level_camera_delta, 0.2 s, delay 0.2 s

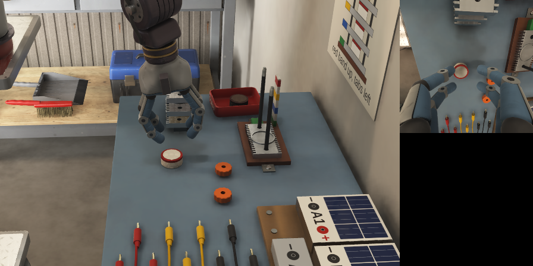R -40 542 855, 14 99 1, 99 -14 8, 40, tips 18 -28 147, 18 28 147, -18 28 146, -18 -28 146. Camera 1455, 1 54 84, 100 -1 0

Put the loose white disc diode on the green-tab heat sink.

R493521490499501500499t500500500i500500500m500500500r500500500
